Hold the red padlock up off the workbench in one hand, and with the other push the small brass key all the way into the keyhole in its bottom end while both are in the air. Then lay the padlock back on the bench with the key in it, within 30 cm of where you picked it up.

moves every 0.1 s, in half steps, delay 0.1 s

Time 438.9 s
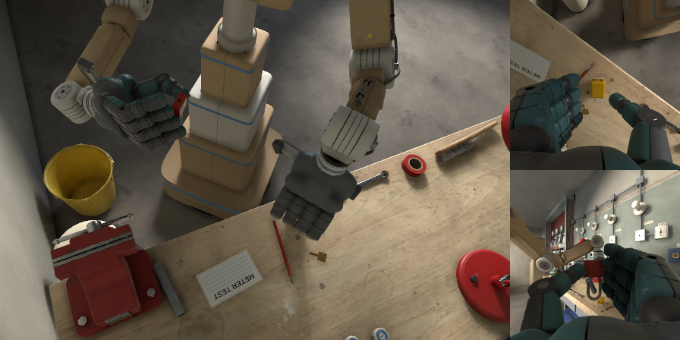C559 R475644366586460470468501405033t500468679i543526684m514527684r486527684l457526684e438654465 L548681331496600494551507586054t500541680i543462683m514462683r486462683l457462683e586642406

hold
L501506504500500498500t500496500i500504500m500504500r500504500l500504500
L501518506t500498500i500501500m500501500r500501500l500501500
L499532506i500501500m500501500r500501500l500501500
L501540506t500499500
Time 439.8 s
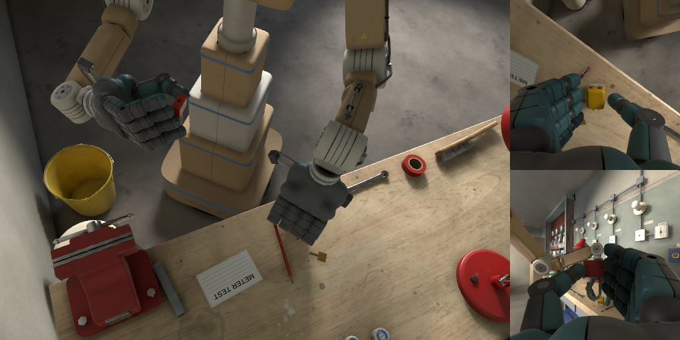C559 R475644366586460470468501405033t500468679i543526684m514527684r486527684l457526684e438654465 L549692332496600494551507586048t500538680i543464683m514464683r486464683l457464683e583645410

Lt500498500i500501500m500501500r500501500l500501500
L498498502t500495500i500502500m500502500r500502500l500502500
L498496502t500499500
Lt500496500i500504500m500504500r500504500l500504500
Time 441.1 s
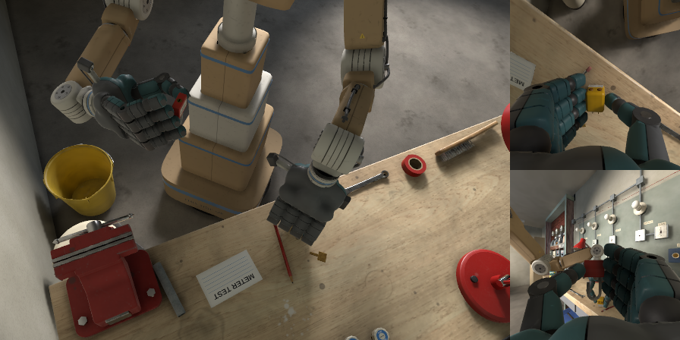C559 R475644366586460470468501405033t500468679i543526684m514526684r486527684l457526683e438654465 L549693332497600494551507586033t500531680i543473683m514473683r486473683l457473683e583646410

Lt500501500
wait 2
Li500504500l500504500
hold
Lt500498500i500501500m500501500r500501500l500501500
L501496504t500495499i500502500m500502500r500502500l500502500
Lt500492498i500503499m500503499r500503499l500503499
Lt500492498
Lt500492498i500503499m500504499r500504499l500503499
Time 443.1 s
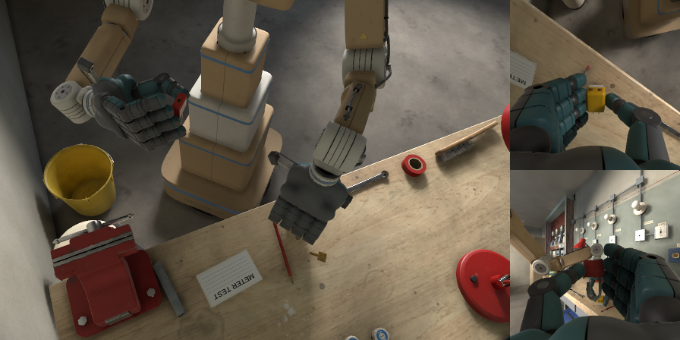C559 R475644366586460470468501405033t500468679i543526684m514526684r486527684l457526683e438654465 L549692332497600494552507585032t500531680i543474683m514474683r486474683l457474683e583646410

L555482488500512500500
L576490481500516500500
L588496478500518500500
L586498478500518500500
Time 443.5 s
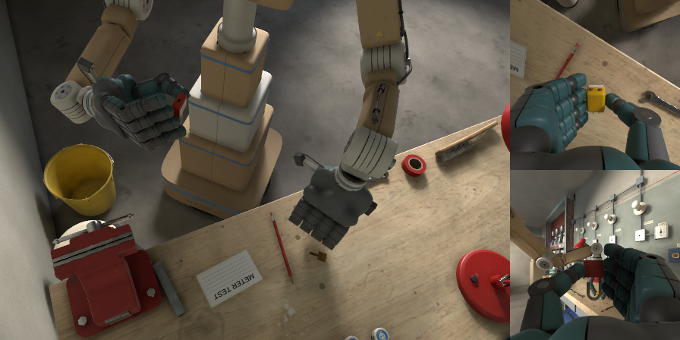C559 R475644366586460470468501405033t500468679i543526684m514526684r486527684l457526683e438654465 L563689328496600495560507580032t500531680i543474683m514474683r486474683l457474683e593641408

L568500484498514500500
L549502489498510498500
L524508497500506498500
L506512501
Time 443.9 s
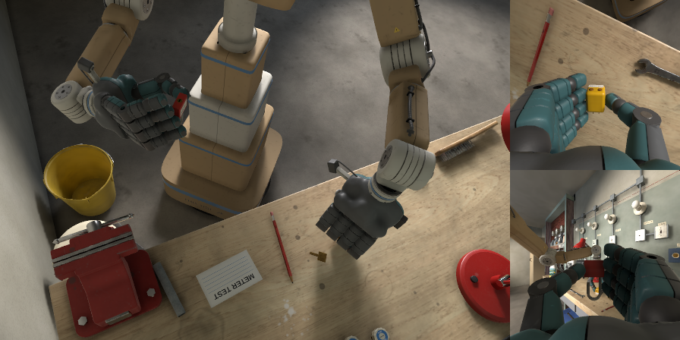C559 R475644366586460470468501405033t500468679i543526684m514526684r486527684l457526683e438654465 L577691324496600495568507573031t500531680i543474683m514474683r486474683l457474683e602635407

L499510504
L499506504
hold
Lt500495499m500503500r500503500
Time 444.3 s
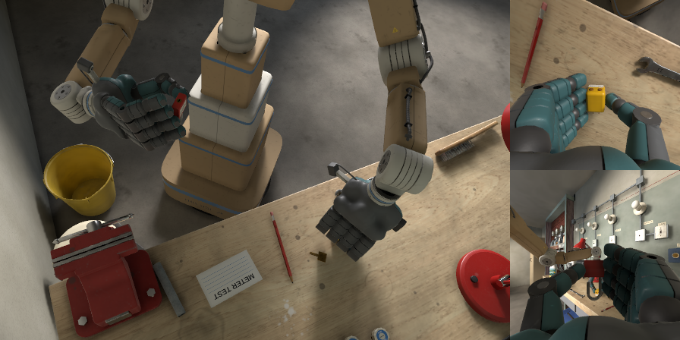C559 R475644366586460470468501405033t500468679i543526684m514526684r486527684l457526683e438654465 L577693324496600495568506573031t500531680i543474683m514474683r486474683l457474683e602636408

Lt500498500i500501500m500501500r500501500l500501500
Lt500501500i500499500m500499500r500499500l500499500
L498496502t500501500i500498500m500498500r500498500l500498500
Lt500502500i500498500m500498500r500498500l500498500
Lt500503500i500497500m500497500r500497500l500497500
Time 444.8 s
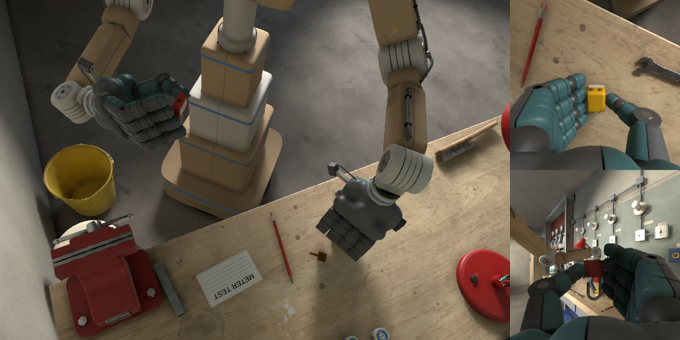C559 R475644366586460470468501405033t500468679i543526684m514526684r486527684l457526683e438654465 L577693324496600495568506573034t500533680i543473683m514473683r486473683l457473683e601636408

Rt500523493m500485495r500485495 Lt500505500i500494500m500494500r500494500l500494500
Li500494500m500494500r500494500
Lt500503500l500495500
hold
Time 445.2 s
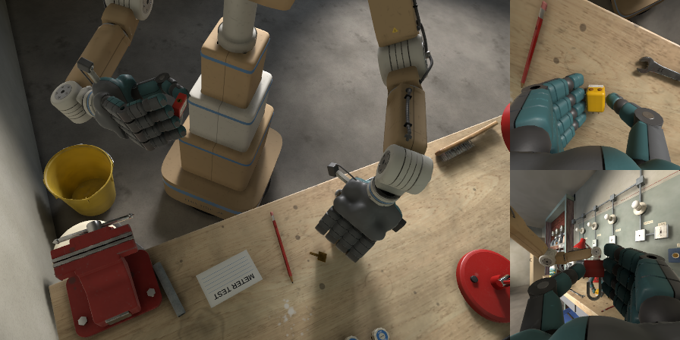C559 R475644366586460470468501405033t500468679i543526683m514526683r486526684l457526683e438654465 L577693324496600495568506573042t500536680i543468683m514468683r486468683l457468683e601636407

hold
hold
L499490504
L499480504
L500466502
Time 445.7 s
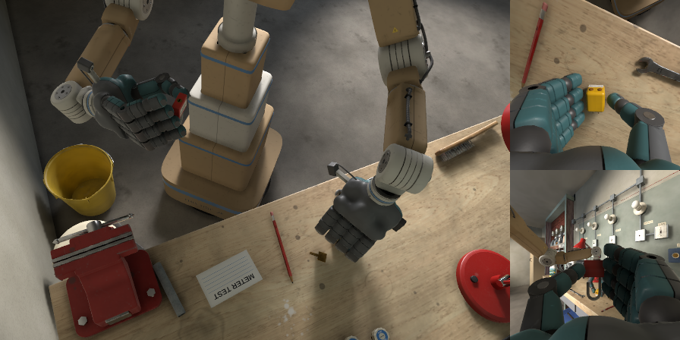C559 R475644366586460470468501405033t500467680i543526683m514526683r486526683l457526683e438654465 L577693324496600495568506573046t500537680i543466683m514466683r486466683l457466683e602636407

L498456502498502500500t500498500i500503500m500503500r500503500l500503500
L494452499500512500500t500492500i500508500m500508500r500508500l500508500
L487456492502526498500t500498500i500501500m500501500r500501500l500501500
L475470479501548496500t500489498i500504499m500504499r500504499l500504499
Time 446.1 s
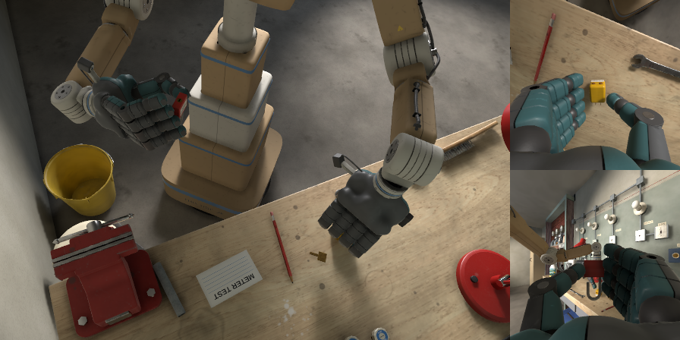C559 R475644366586460470468501405033t500467680i543526683m514526683r486526683l457526683e438654465 L576684323496600495573507568039t500535680i543470683m514470683r486470683l457470683e603633406

L464486471501566494500t500497500i500503500m500503500r500503500l500503500
L457494468501576494500t500496500
L457496468501580494500t500497501i500504501m500504501r500504501l500504501
L459498469499580494500t500498500i500501500m500501500r500501500l500501500
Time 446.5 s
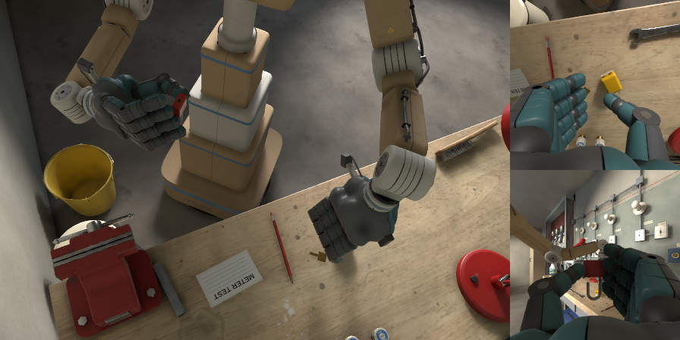C559 R475644366586460470467501405033t500467680i543526683m514526683r486526683l457526683e438654465 L568682316497600499597503524031t500530680i543473683m514473683r486473683l457473683e593630398

L464498471499574494500t500487496i500505498m500505498r500505498l500505498
L471496480499556496500t500499500i500501500m500501500r500501500l500501500
L480496489499536496500t500491497i500505499m500505499r500505499l500505499
L492496497498516498500t500503502i500500501m500500501r500500501l500500501
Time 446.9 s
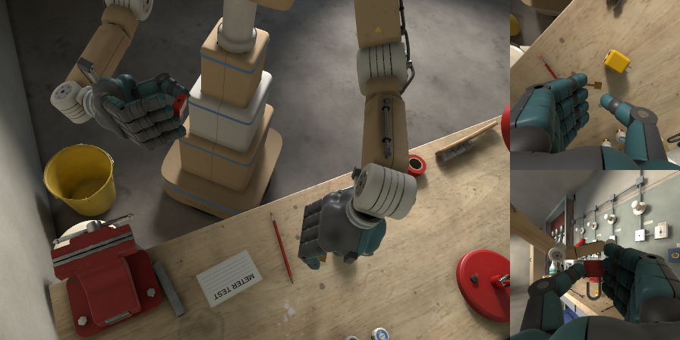C559 R475644366586460470467501405033t500467680i543526683m514526683r486526683l457526683e438654465 L561682310500600501597500476023t500524679i543476683m514476683r486476683l457476683e582627391

Lt500497500i500501500m500501500r500501500l500501500
Lt500504502i500498501m500498501r500498501l500498501
hold
hold
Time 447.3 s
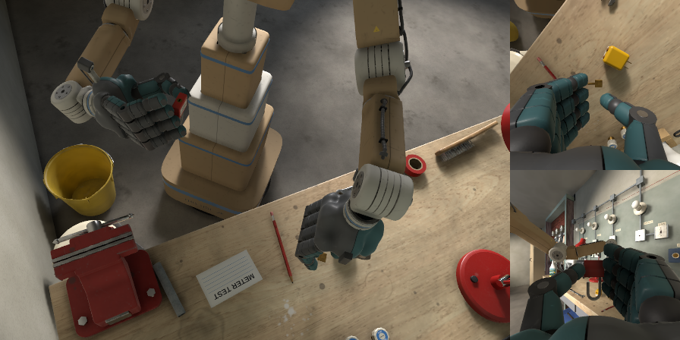C559 R475644366586460470468501405033t500467680i543526683m514526683r486526683l457526683e438654465 L561682310500600500596500472022t500524679i543477683m514477683r486477683l457477683e581627390

L501504504
L503516506
L505530507
L507540509
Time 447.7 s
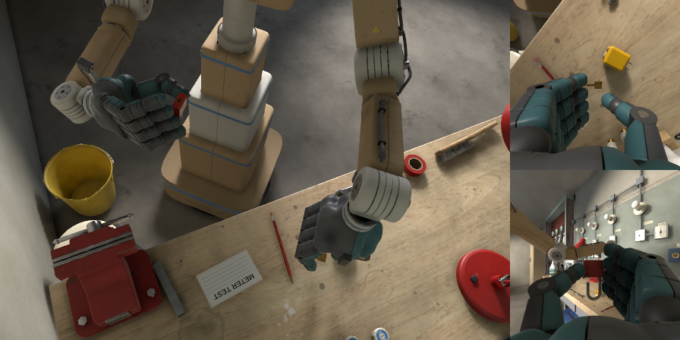C559 R475644366586460470468501405033t500467680i543526683m514526683r486526683l457526683e438654465 L561685310500600500596500472025t500526680i543476684m514476684r486476684l457476684e581627391

L507540509
L505532507
L503520506
L501512504
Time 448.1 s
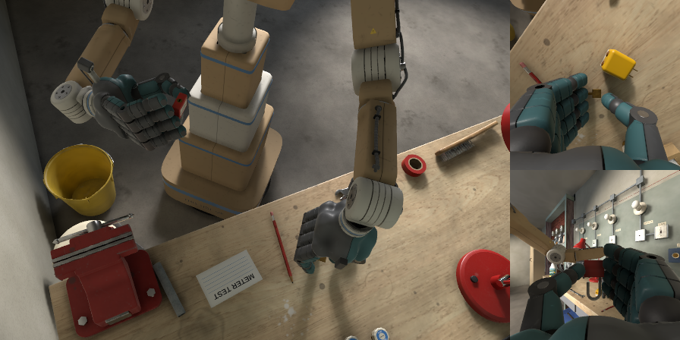C559 R475644366586460470468501405033t500467680i543526683m514526683r486526683l457526683e438654465 L563694311500600500596500472025t500526680i543476684m514476684r486476684l457476684e580630393

L499506504
L499502504
hold
Lt500501500
hold
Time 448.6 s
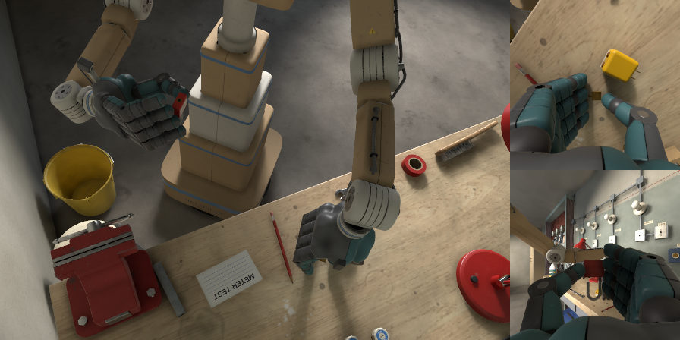C559 R475644366586460470468501405033t500467680i543526683m514526683r486526683l457526683e438654465 L563696311500600500596500472025t500527680i543476684m514476684r486476684l457476684e580630393

Lt500496500i500505500m500505500r500505500l500505500
hold
Li500505500m500505500r500505500l500505500
Lt500496500i500505500m500505500r500505500l500505500
Lt500496500i500505500m500505500r500505500l500505500
Lt500496500i500505500m500505500r500505500l500505500
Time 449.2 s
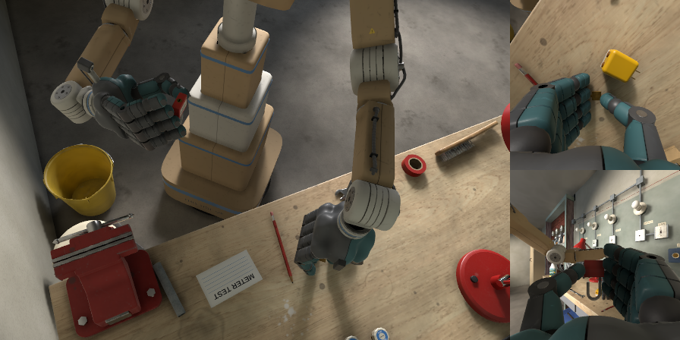C559 R475644366586460470468501405033t500467680i543526683m514526683r486526683l457526683e438654465 L563696311500600500596500472017t500523680i543481684m514481684r486481684l457481684e580630393

Lt500496500i500505500m500505500r500505500l500505500
Lt500496500i500505500m500505500r500505500l500505500
Lt500496500i500505500m500505500r500505500l500505500
Lt500496500i500505500m500505500r500505500l500505500
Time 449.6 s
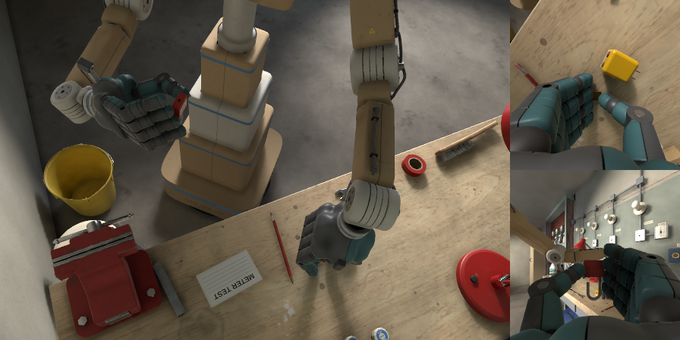C559 R475644366586460470468501405033t500467680i543526683m514526683r486526683l457526683e438654465 L563696311500600500596500472007t500520680i543487684m514487684r486487684l457487684e580630393

Lt500496500i500505500m500505500r500505500l500505500
Lt500496500
Lt500496500
Lt500496500
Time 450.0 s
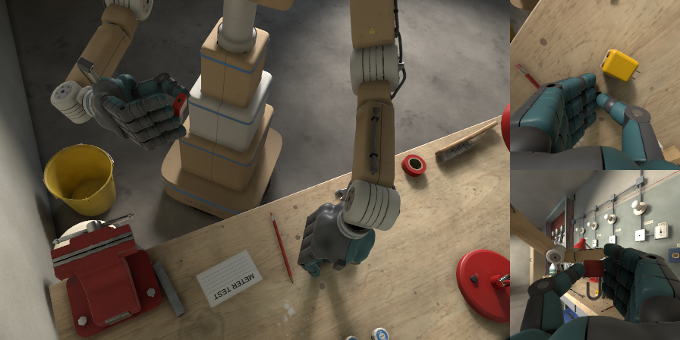C559 R475644366586460470468501405033t500467680i543526683m514526683r486526683l457526683e438654465 L563696311500600500596500472000t500516680i543492684m514492684r486492684l457492684e580630393

Lt500496500
Lt500497499i500502499m500502499r500502499l500502499
Lt500487494i500506497m500506497r500506497l500506497
Lt500479488i500510495m500510495r500510495l500510495
Lt500476487i500512495m500512495r500512495l500512495
hold
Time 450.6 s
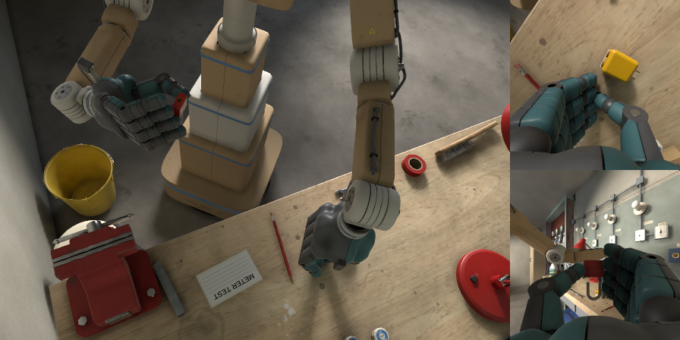C559 R475644366586460470468501405033t500467680i543526683m514526683r486526683l457526683e438654465 L563696311501600500596499472000t500513680i543493683m514493683r486493683l457493683e580630393

hold
L499494504
L499488504
L499474504
L499460506500498502500
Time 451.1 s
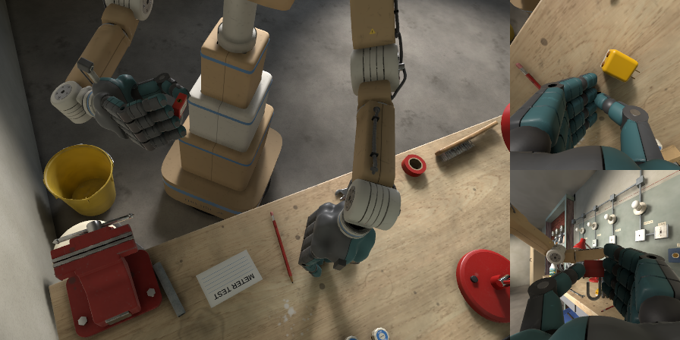C559 R475644366586460470468501405033t500467680i543526683m514526683r486526683l457526683e438654465 L563695311500600500596500472000t500513680i543494683m514493684r486493684l457494683e580630393

L493446511503492506500
R499496504 L484440518505482509500
L470438530512464516500
L455442543521446523500
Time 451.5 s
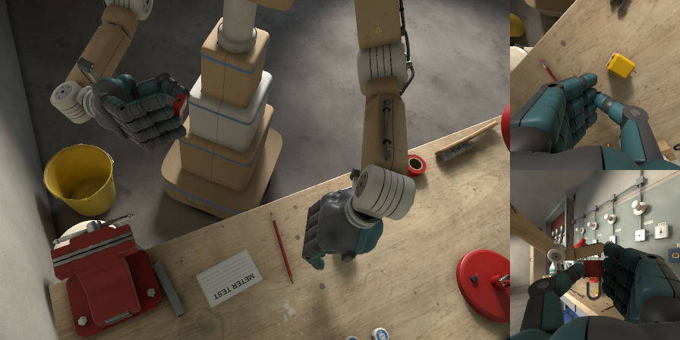C559 R475644366586460470468501405033t500467680i543526683m514526683r486526683l457526683e438654465 L560684313495600502598505482000t500513680i543494683m514493684r486493684l457494683e583629392

L443450554530432530500
L434456566537422535500
L431456570545416534500
L429452573553418531500
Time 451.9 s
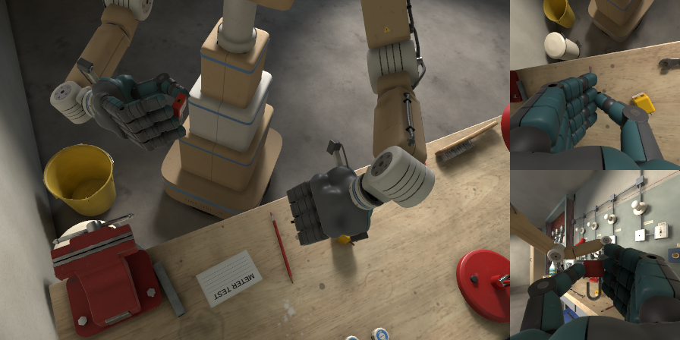C559 R475644366586460470468501405033t500467680i543526683m514526683r486526683l457526683e438654465 L547674325469594515590524537000t500513680i543494683m514493684r486493684l457494683e589628394

L429450573558422528500
L432448574566426525500
L436446574572432522500
L437442571577438519500
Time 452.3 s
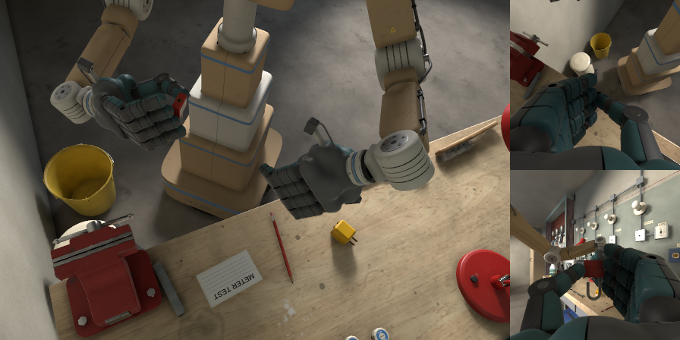C559 R475644366586460470468501405033t500467680i543526683m514526683r486526683l457526683e438654465 L532663340441576526548508587000t500513680i543494683m514493684r486493684l457494683e596631400

L437438571583442517500
L439436571587448514500
L441436569591456514500
L443434567595462513500
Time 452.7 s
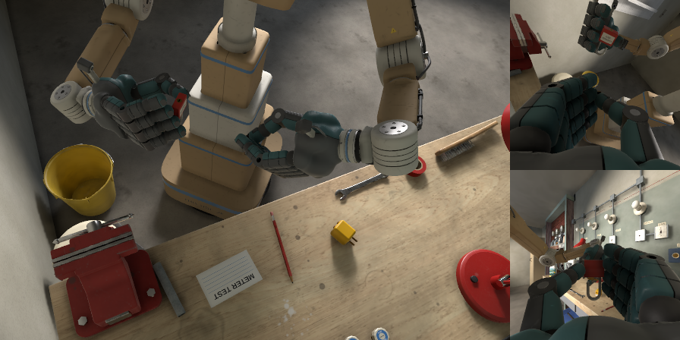C559 R475644366586460470468501405033t500467680i543526683m514526683r486526683l457526683e438654465 L518650355421550535511455588000t500513680i543494683m514493684r486493684l457494683e600636407

L442434565596466511500
L442434563594472511500
L445438556588478512500
L448444548580482511500
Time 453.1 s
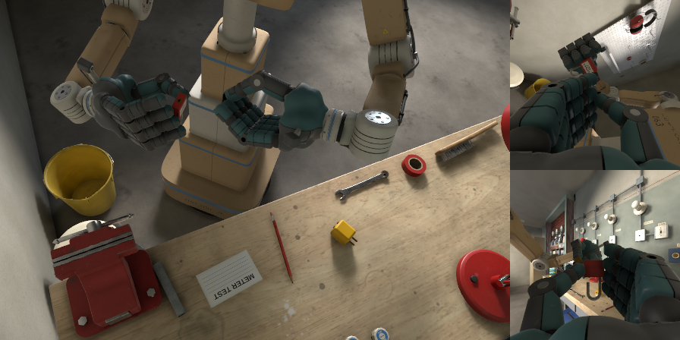C559 R475644366586460470468501405033t500467680i543526683m514526683r486526683l457526683e438654465 L505636369409517538499408539000t500513680i543494683m514493684r486493684l457494683e600643416

L461456536564488509500
L473470526544492508500
L486484512523496505500
hold
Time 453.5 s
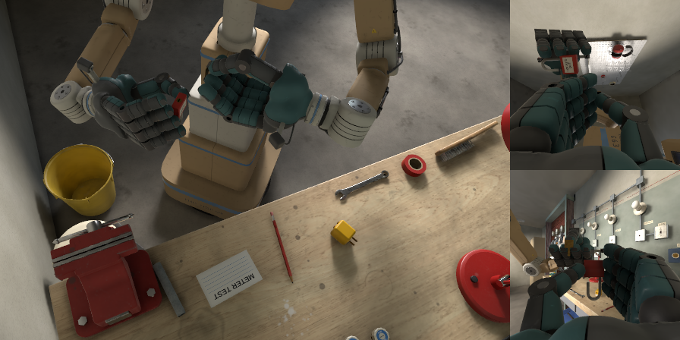C559 R475644366586460470468501405033t500467680i543526683m514526683r486526683l457526683e438654465 L498628375406497533503400499000t500513680i543494683m514493684r486493684l457494683e597650425

L498496502
hold
hold
hold
L499498504
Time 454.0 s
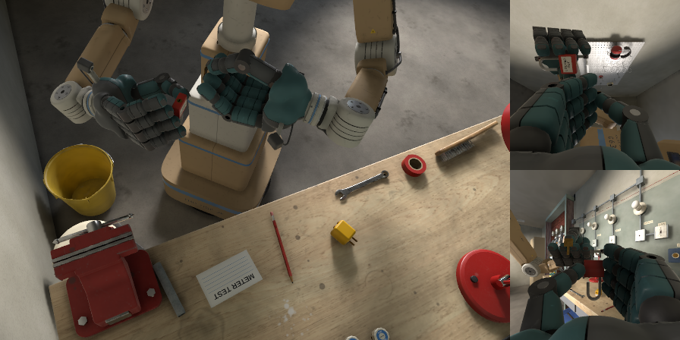C559 R475644366586460470468501405033t500467680i543526683m514526683r486526683l457526683e438654465 L498628375406496533504400497000t500513680i543494683m514493684r486493684l457494683e596651426

L497500505
hold
L499496504
Rt500523493m500485494r500484494
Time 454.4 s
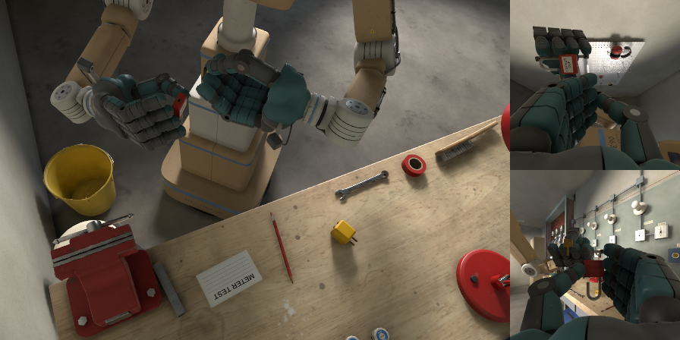C559 R475644366586460470468501405033t500467680i543526683m514526683r486526683l457526683e438654465 L497628375406496533504400497000t500513680i543494683m514493684r486493684l457494683e596651426

hold
L495498497500498502500
L486500484501498508500
L476500471502498514500
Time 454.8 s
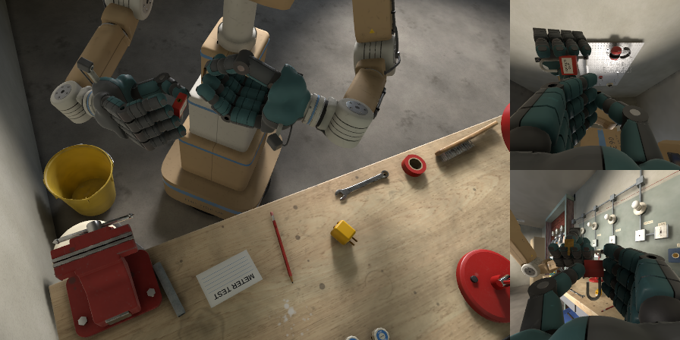C559 R475644366586460470468501405033t500467680i543526683m514526683r486526683l457526683e438654465 L497628374405494532505400497000t500513680i543494683m514493684r486493684l457494683e595651426

L468502458502498518500
L464504457504498518500
L467506466504498514500
L473506482503498510500
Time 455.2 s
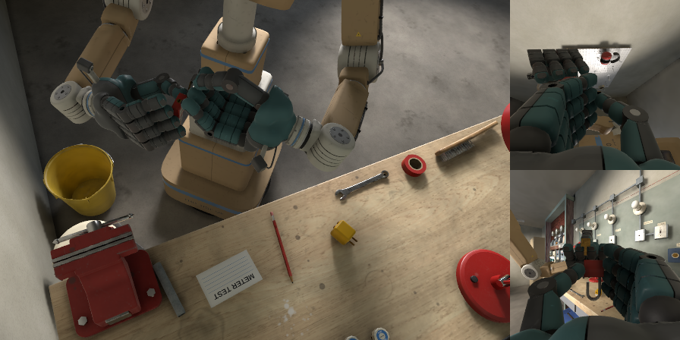C559 R475644366586460470467501405033t500467680i543526683m514526683r486526683l457526683e438654465 L490630365407481531518402494000t500513680i543494683m514493684r486493684l457494683e585653422

L481504493501498508500
L490502499
hold
hold
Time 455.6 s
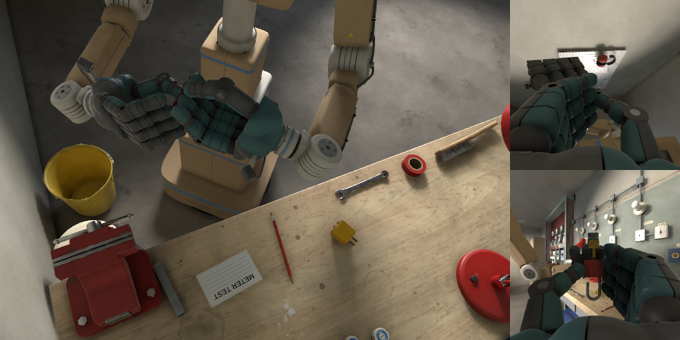C559 R475644366586460470467501405033t500467680i543526683m514526683r486526683l457526683e438654465 L487631363408476530523403494000t500513680i543494683m514493684r486493684l457494683e579653420

hold
hold
hold
L498496502
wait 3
L501500504
hold
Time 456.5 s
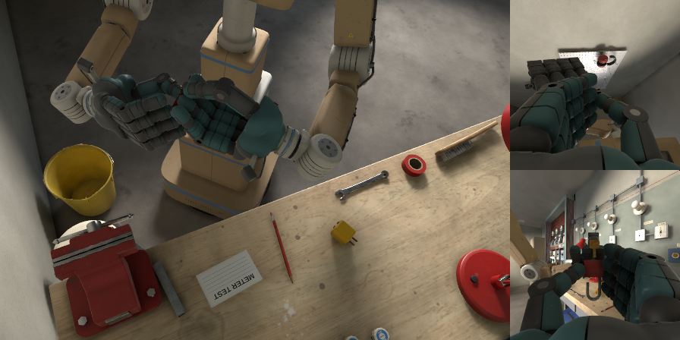C559 R475644366586460470468501405033t500467680i543526683m514526683r486526683l457526683e438654465 L487631362407477530523403494000t500513680i543494683m514493684r486493684l457494683e579653420

L499502504
L499502504
hold
L501500504
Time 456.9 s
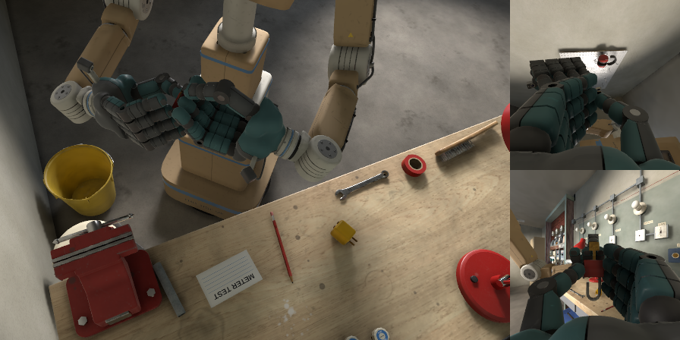C559 R475644366586460470468501405033t500467680i543526683m514526683r486526683l457526683e438654465 L487632363407477530523403494000t500513680i543494683m514493684r486493684l457494683e578653420

L503498504
L504498501
hold
hold
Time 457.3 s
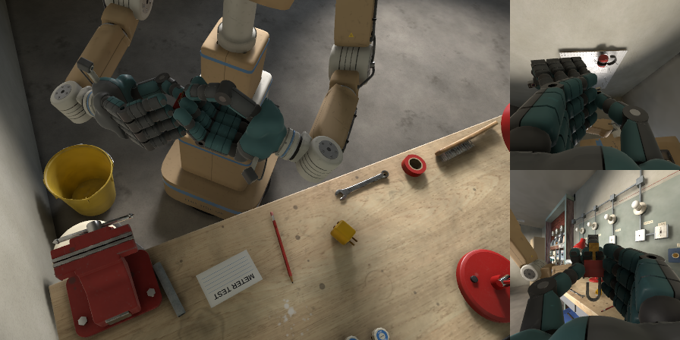C559 R475644366586460470468501405032t500467680i543525683m514525683r486526683l457525683e438654465 L488633362407476530523403494000t500513680i543493684m514493684r486493684l457494684e579653420

L499496504499500494500
L497494505496500486500
L495490505493500479500
L493490505492500475500
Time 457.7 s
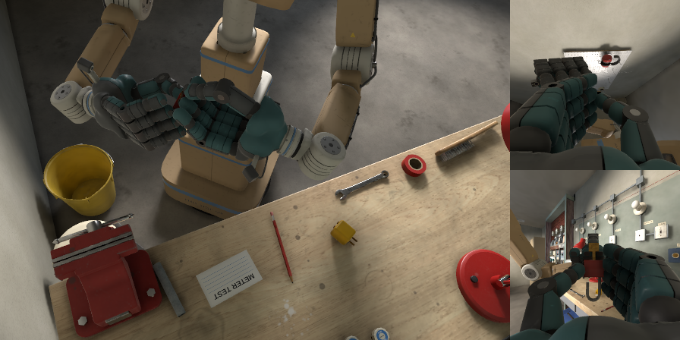C559 R475644366586460470468501405032t500467680i543525683m514525683r486525683l457525683e438654465 L487632363406483530516401495000t500513680i543494684m514493684r486493684l457494683e580653420

L493492505493500481500
L495494505494500489500
L497496505497500494500
hold
